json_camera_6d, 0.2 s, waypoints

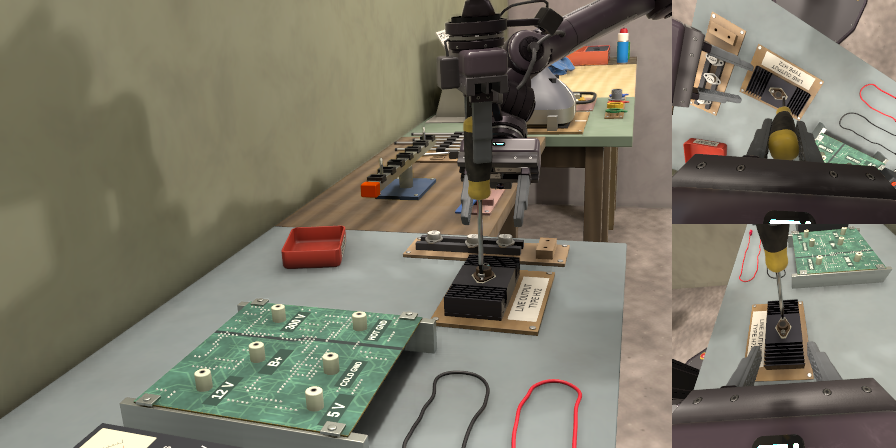R 215 -12 1011, -22 83 -52, -94 -4 34, 60. L 173 -90 891, 8 95 30, 2 30 -95, 30. Base. Camera 397, -8 -95 -30
{"right": {"position": [0.215, -0.012, 1.011], "rotation": [-0.265, -0.561, -0.785, -0.939, -0.037, 0.343], "gripper": 0.060}, "left": {"position": [0.173, -0.090, 0.891], "rotation": [0.996, -0.084, -0.003, 0.023, 0.298, -0.954], "gripper": 0.030}, "base": [0.000, 0.000, 0.000]}

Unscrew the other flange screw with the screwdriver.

{"right": {"position": [0.214, -0.012, 1.011], "rotation": [-0.259, -0.555, -0.790, -0.939, -0.047, 0.341], "gripper": 0.060}, "left": {"position": [0.175, -0.087, 0.892], "rotation": [0.851, -0.221, 0.476, 0.518, 0.216, -0.827], "gripper": 0.000}, "base": [0.000, 0.000, 0.000]}
